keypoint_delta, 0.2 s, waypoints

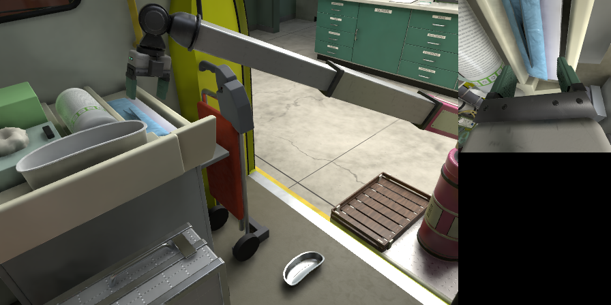R -244 344 787, -27 94 -20, 76 33 56, 74. Camera 1118, -4 57 82, 100 8 0

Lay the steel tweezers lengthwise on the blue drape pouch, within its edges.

R541471515485488489499503499
